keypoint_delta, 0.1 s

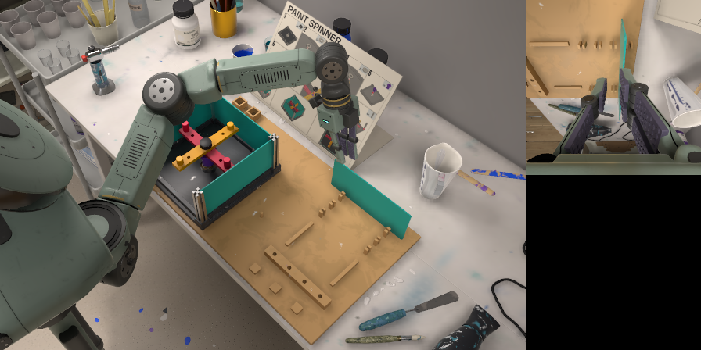R 189 1007 830, 20 95 -22, 74 0 68, 17. Camera 1195, -1 80 61, 100 1 0

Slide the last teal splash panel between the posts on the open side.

R545509466497502506497502506
